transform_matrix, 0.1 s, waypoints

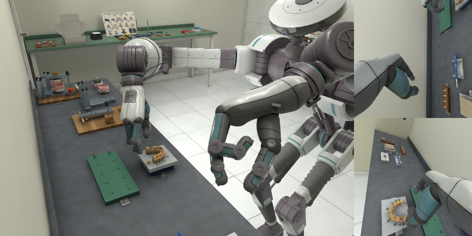R 801 13 104, -12 4 -99, 61 79 -4, 34, tips 24 22 138, 22 98 146, 9 55 93. L 806 422 263, 54 46 -70, -71 70 -8, 10, tips 21 -36 153, 23 -80 155, 9 -55 93. Base. Camera 1046 670 527, -43 -79 -44, -88 48 0
right matrix: -0.781 0.613 -0.119 0.801 0.612 0.790 0.044 0.013 0.121 -0.038 -0.992 0.104; gripper: 0.034; thumb: 0.024 0.022 0.138; index: 0.022 0.098 0.146; middle: 0.009 0.055 0.093
left matrix: -0.452 -0.711 0.539 0.806 -0.544 0.698 0.465 0.422 -0.707 -0.084 -0.702 0.263; gripper: 0.010; thumb: 0.021 -0.036 0.153; index: 0.023 -0.080 0.155; middle: 0.009 -0.055 0.093
base: 0.000 0.000 0.000

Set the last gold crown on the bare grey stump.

right matrix: -0.832 0.524 -0.180 0.801 0.523 0.850 0.056 0.017 0.183 -0.048 -0.982 0.101; gripper: 0.025; thumb: 0.025 0.029 0.133; index: 0.025 0.090 0.134
left matrix: -0.452 -0.711 0.539 0.806 -0.544 0.698 0.465 0.422 -0.707 -0.084 -0.703 0.263; thumb: 0.022 -0.037 0.154; index: 0.023 -0.079 0.155; middle: 0.009 -0.056 0.092
base: 0.001 0.000 0.000
